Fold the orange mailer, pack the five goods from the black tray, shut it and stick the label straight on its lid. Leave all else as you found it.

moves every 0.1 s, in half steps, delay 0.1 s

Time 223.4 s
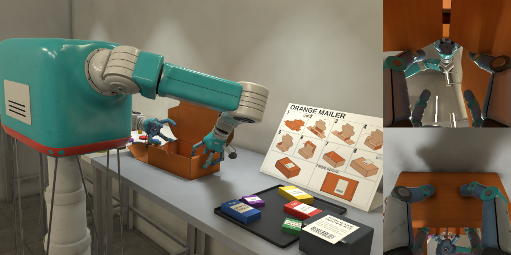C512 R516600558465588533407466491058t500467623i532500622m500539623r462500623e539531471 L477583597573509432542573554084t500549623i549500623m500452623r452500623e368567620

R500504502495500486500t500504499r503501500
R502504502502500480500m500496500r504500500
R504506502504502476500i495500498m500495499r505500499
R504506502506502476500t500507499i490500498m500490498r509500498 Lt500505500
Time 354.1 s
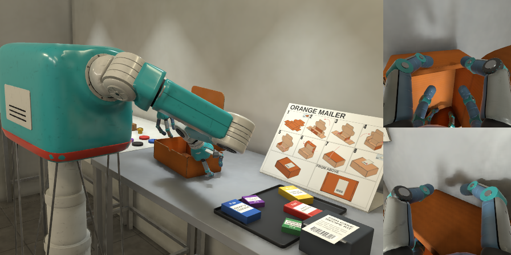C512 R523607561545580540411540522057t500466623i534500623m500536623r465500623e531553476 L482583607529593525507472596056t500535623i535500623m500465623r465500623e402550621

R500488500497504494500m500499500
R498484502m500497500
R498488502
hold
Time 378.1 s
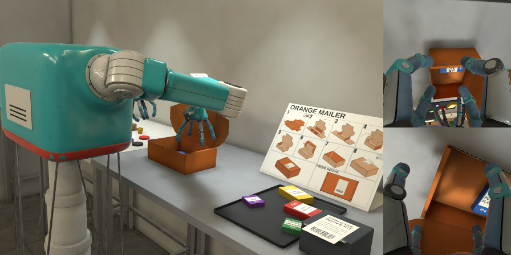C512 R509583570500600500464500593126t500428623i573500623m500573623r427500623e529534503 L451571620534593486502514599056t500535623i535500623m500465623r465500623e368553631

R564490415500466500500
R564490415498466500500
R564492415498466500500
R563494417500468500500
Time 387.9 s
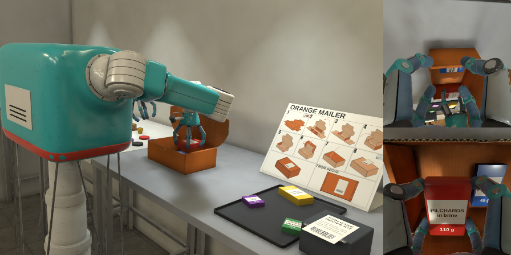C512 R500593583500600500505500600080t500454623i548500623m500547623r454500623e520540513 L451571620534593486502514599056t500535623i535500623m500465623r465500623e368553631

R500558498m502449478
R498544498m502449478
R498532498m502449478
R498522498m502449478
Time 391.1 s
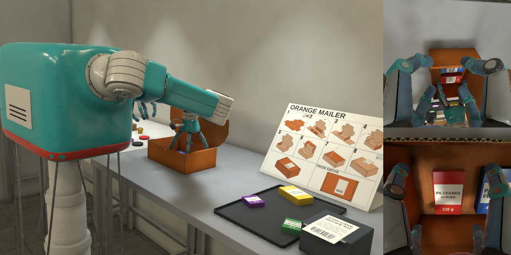C512 R501595582500600500504500600126t500427623i573500623m500573623r427500623e520542512 L451571620534593486502514599056t500535623i535500623m500465623r465500623e368553631

R531446463498480500500
R543460447498474500500
R552474438500470500500
R558484433500466500500
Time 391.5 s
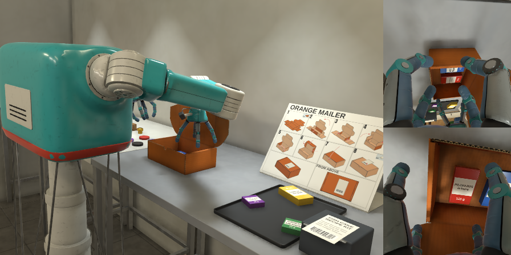C512 R509584573500600499488501599126t500427623i573500623m500573623r427500623e527536505 L451571620534593486502514599056t500535623i535500623m500465623r465500623e368553631

R560486429500464500500
R560488429500464500500
R562488429500464500500
R564490431498466500500
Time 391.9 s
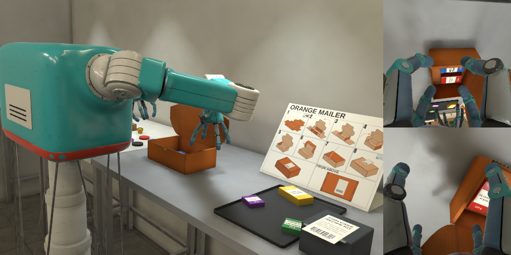C512 R522582558500600500462500593126t500427623i573500623m500573623r427500623e536533489 L451571620534593486502514599056t500535623i535500623m500465623r465500623e368553631

R568494432498468500500
R572496434500468500500
R576498436500468500500e510480431
R580502439500472498500e507478440
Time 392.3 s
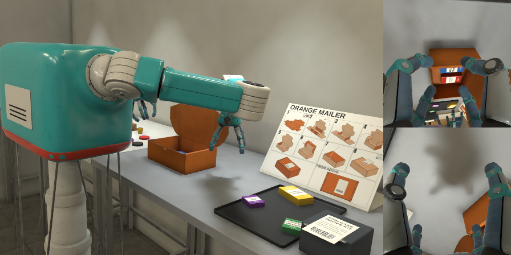C512 R538581544499600500441500581126t500427623i573500623m500573623r427500623e540530473 L451571620534593486502514599056t500535623i535500623m500465623r465500623e368553631

R584504439500472498500
R586506439500472500500
R585504441500474500500
R583506441498474500500
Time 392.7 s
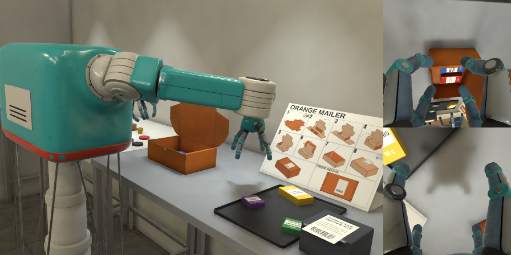C512 R556583531499600500426500567126t500427623i573500623m500573623r427500623e541526461 L451571620534593486502514599056t500535623i535500623m500465623r465500623e368553631

R585506441500472498500
R585506441500472498500
R586504439500472498500
R585504441500472500500
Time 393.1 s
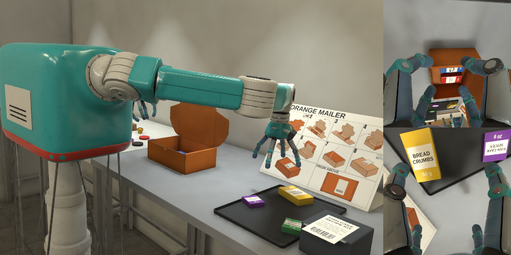C512 R575585518500600500414500551126t500427623i573500623m500573623r427500623e540525455 L451571620534593486502514599056t500535623i535500623m500465623r465500623e368553631

R579506445500474500500
R547504464500484498500
R515500487
R500496498
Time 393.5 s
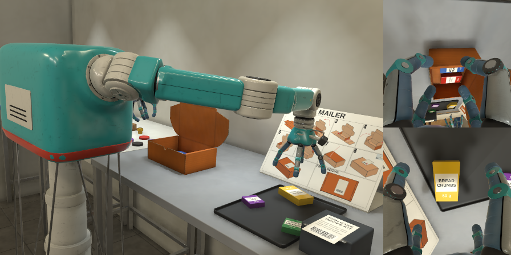C512 R588586509499600500407499537126t500427623i573500623m500573623r427500623e540526455 L451571620534593486502514599056t500535623i535500623m500465623r465500623e368553631

hold
hold
hold
R501526494500498500500t500509500i491500500m500491500r509500500
R505554490t500513500i488500500m500488500r512500500
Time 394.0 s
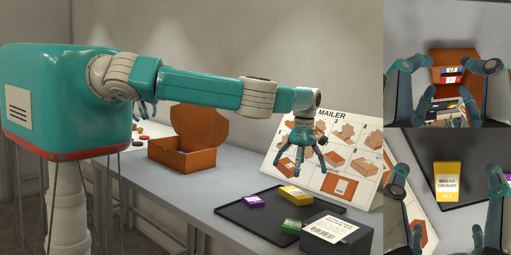C512 R588586509500600500407500537126t500428623i573500623m500572623r427500623e540526455 L451571620534593486502514599056t500535623i535500623m500465623r465500623e368553631

R505566492t500512500i489500500m500489500r511500500
R502558496t500508499i489500499m500489499r510500499
R498548500t500506500i489500500m500489500r510500500e497518510
R498538498t500505500i488500500m500489500r511500500
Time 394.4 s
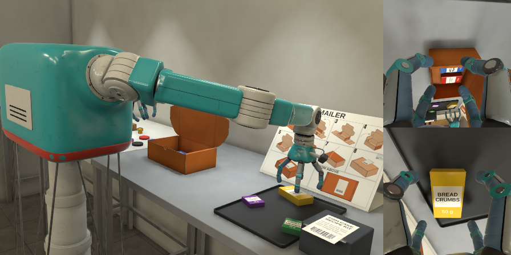C512 R589600507500600500407500536101t500442623i557500623m500557623r442500623e539532456 L451571620534593486502514599056t500535623i535500623m500465623r465500623e368553631

R498528500t500505500i488500500m500488500r511500500
R498520498t500506500i488500500m500488500r511500500
R498510498t500507500i494500500m500490500r511500500
R498506498t500508500i501500500m500501500r499500500
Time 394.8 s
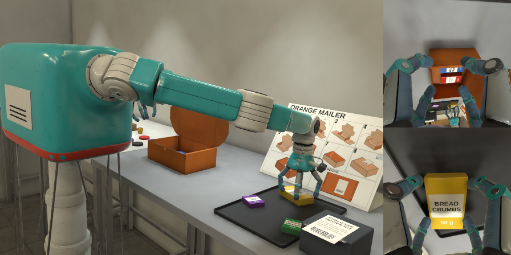C512 R589606508500600500407500537083t500449623i545500623m500546623r453500623e539534458 L451571620534593486502514599056t500535623i535500623m500465623r465500623e368553631

R500508498t500498500i498500500m500498500r501500500
Rt500502500i489500499m500489499r510500499
Ri488500499
R498508498t500504500m500488499r511500499
hold
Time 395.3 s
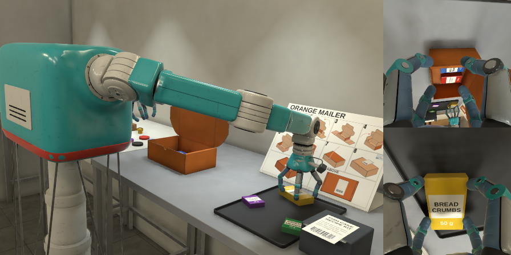C512 R589606508500600500407500537082t500450623i544500623m500545623r453500623e539535458 L451571620534593486502514599056t500535623i535500623m500465623r465500623e368553631

hold
R500510498
hold
Rt500504500m500488499r512501499
Rt500505500i488501499m500487499r513501499
Rt500506500i486501498m500485498r515501498
Rt500507500i484501498m500484498r516501498
Rt500509500i483501498m500482498r517501498
hold
R498500498
R498488498
R500472498t500504500i489501498m500490499r511501499
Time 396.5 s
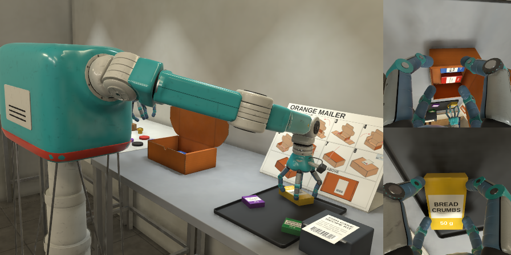C512 R589606508500600500407500537078t500451623i542500623m500543623r455500623e539535458 L451571620534593486502514599056t500535623i535500623m500465623r465500623e368553631

R500456500t500503500i491500498m500489498r513500499
R498442500t500504500i489500498m500487498r515500499
R496442500t500506500i488500498m500486498r516500498
R500460498i487500497m500484497r518500497
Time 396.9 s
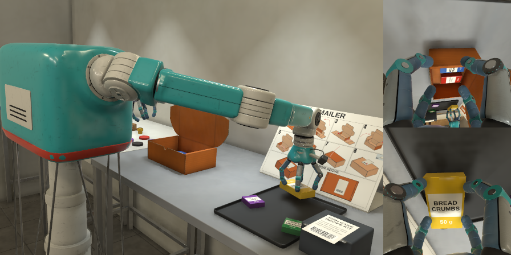C512 R589598507500600500407500536075t500454623i539500623m500542623r454500623e539531456 L451571620534593486502514599056t500535623i535500623m500465623r465500623e368553631

Rt500508500i485500497m500483497r519500497
Rt500509499i484500496m500481496r521500496
Rt500510499i482500496m500480496r522500496
R496500498t500511498i481500495m500479495r523500495
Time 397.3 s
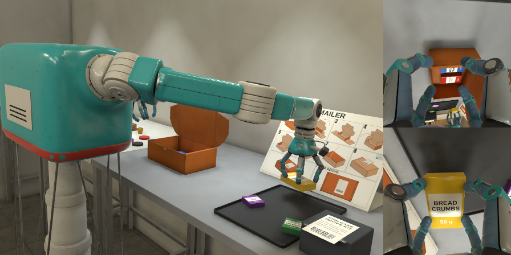C512 R589594507500600500407500537074t500454624i539500623m500542623r455500623e540529455 L451571620534593486502514599056t500535623i535500623m500465623r465500623e368553631

R489510491t500512498i479500494m500477494r525500494
R483522485t500513498i478500494m500476494r526500494
R483526483t500514498i477500493m500474493r528500493
R483524485t500515498i476500493m500473493r529500493
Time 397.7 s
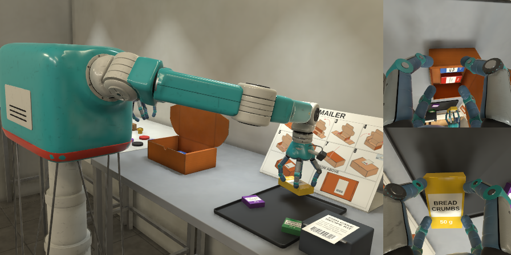C512 R587597505500600500407500537074t500454623i539500623m500542623r455500623e539530453 L451571620534593486502514599056t500535623i535500623m500465623r465500623e368553631

R487522491t500516498i474500492m500472492r530500492
R493520493t500517497i473500491m500471491r532500491
R496518496t500518497i472500490m500469490r533500491
R496514498t500519496i470500489m500468489r534500490
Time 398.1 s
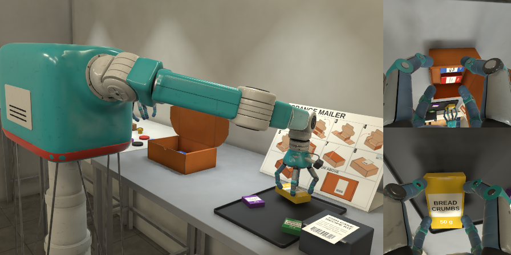C512 R585603504500600500407500537074t500454623i539500623m500541623r455500623e538532450 L451571620534593486502514599056t500535623i535500623m500465623r465500623e368553631

R496508498t500520496i469500489m500467489r535500489
Rt500521496i468500488m500466488r537500488
Rt500522496i467500487m500465487r538500488
Rt500523495i466500486m500463486r539500487
Rt500524495i465500486m500462485r540500486
Rt500525494i464500485m500461484r541500485
R500494500t500526494i462500484m500460483r542500484
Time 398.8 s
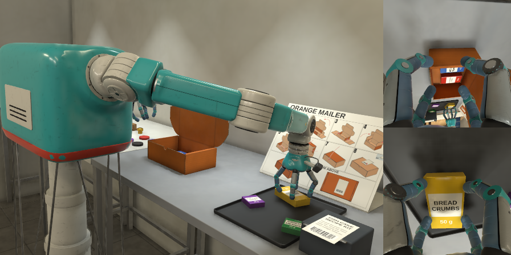C512 R584605503500600500407500537073t500454623i539500623m500541623r455500623e538533450 L451571620534593486502514599056t500535623i535500623m500465623r465500623e368553631

Rt500527493i461500483m500459482r544500483
Rt500528493i460500482m500458481r545500482
Rt500529492i459500480m500457480r546500481
hold
Rt500530491i457500479m500455478r548500479
R498498500t500527493i461500482m500459482r544500482
R498498502500498500500t500514499i480500495m500478495r525500495
R498498504t500497500i506500500m500503500r501500500
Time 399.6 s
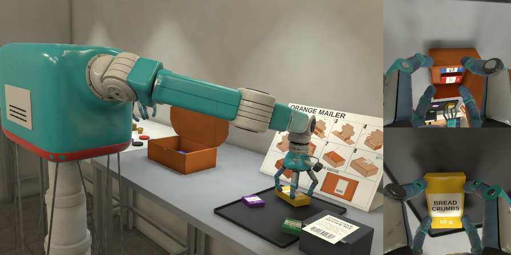C512 R585604504500600500407500537073t500454623i539500623m500541623r455500623e538533450 L451571620534593486502514599056t500535623i535500623m500465623r465500623e368553631

R500496504500498500500t500491500i515500500m500513500r491500500
R500496502500498500500t500490500i518500500m500515500r489500500
R500496502500498500500t500493500i514500500
R500498502500498500500t500498500i505500500m500505500r496500500
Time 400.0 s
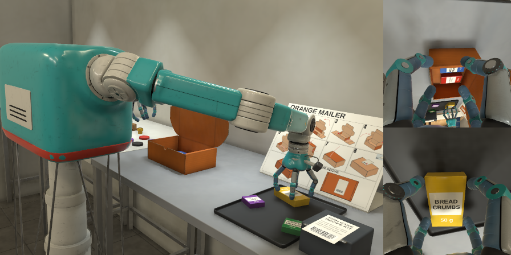C512 R585604505500600500406500535089t500448623i550500623m500550624r449500624e538533451 L451571620534593486502514599056t500535623i535500623m500465623r465500623e368553631

R498498504500498500500m500501500
R498500502500498500500i499500500m500499500
R498504502
R500510500
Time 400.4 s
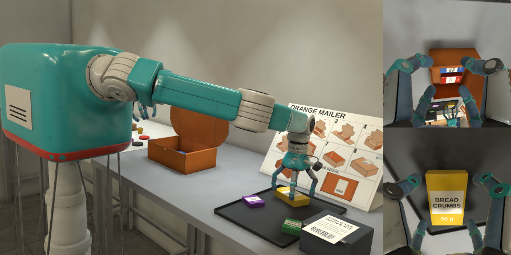C512 R585604505500600500406500533096t500446623i555500623m500555623r445500624e538533452 L451571620534593486502514599056t500535623i535500623m500465623r465500623e368553631

R500514500
R498514500
R498512498
R498510498
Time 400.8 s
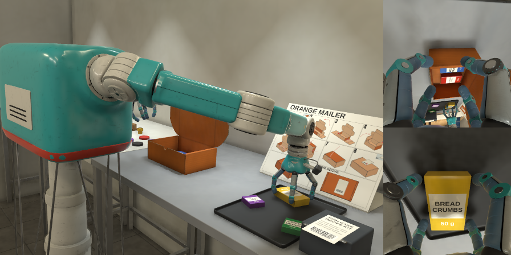C512 R585608506500600500406500533095t500446623i555500623m500554623r445500624e538535453 L451571620534593486502514599056t500535623i535500623m500465623r465500623e368553631

hold
hold
hold
Rt500508500i492500500m500492500r507500500
Rt500511500i488500500m500489500r511500500
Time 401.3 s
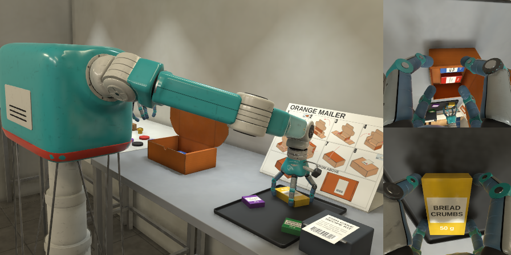C512 R584609506500600500406500533095t500446623i555500623m500554623r445500624e538536453 L451571620534593486502514599056t500535623i535500623m500465623r465500623e368553631

Rt500510500i488500500m500489500r511500500
Rt500495500i501500500m500499500r506500500
Rt500509499i480500497m500480497r519500497
Rt500525495i460500488m500461488r539500489
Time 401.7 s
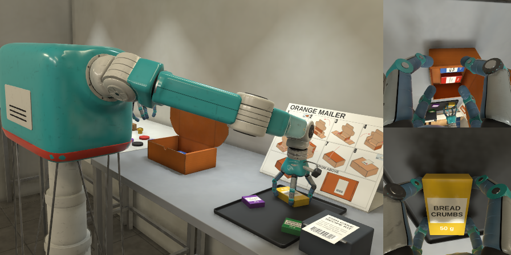C512 R584609506500600500406500533083t500452624i548500623m500548623r452500624e538536453 L451571620534593486502514599056t500535623i535500623m500465623r465500623e368553631

Rt500538488i448500476m500448476r552500476
Rt500536489i451500478m500450477
hold
Rr550500477
hold
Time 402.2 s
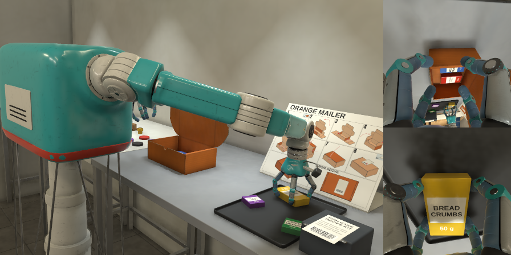C512 R584609506500600500406500533075t500455623i543500623m500544623r455500623e538536453 L451571620534593486502514599056t500535623i535500623m500465623r465500623e368553631

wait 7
R500490498
R500480498t500533490m499452478
R498464500m499452478
R498452500m499452478
R498442498m498452478e505466490
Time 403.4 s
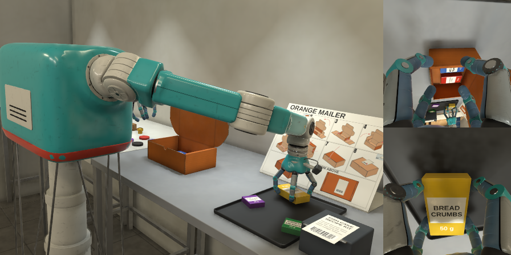C512 R585606506500600500406500533075t500455623i543500623m500544623r455500623e538534453 L451571620534593486502514599056t500535623i535500623m500465623r465500623e368553631

R500438498m498452478
R500450500m498452478
R498474500500498500500m498452478
Rm498452478
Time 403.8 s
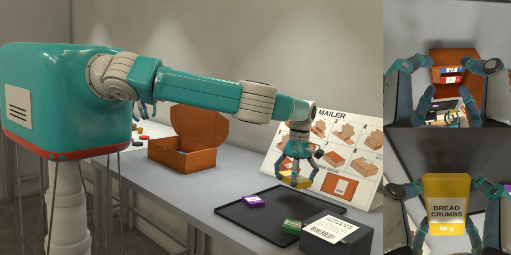C512 R585594506500600500406500533075t500455623i543500623m500544623r455500623e539528451 L451571620534593486502514599056t500535623i535500623m500465623r465500623e368553631

Rm498452478
Rm498452478
R481492512500508500500m498452478
R446484540500520500500m498452478
